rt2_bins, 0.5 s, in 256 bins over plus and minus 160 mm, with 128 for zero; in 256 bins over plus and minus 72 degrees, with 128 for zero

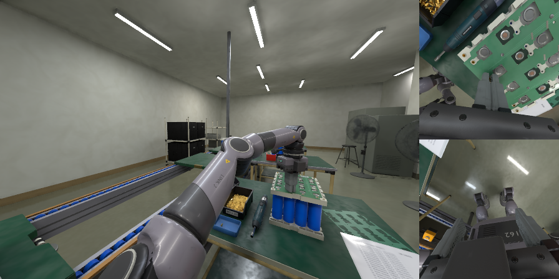R 340 20 359, 0 0 -100, 0 -100 0, 94. L 537 488 166, 0 0 -100, 99 -13 0, 4. Camera 86 88 408, 30 95 -11, 95 -30 0

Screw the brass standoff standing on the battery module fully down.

0 128 128 128 128 128 128 0 128 128 128 127 128 25 254
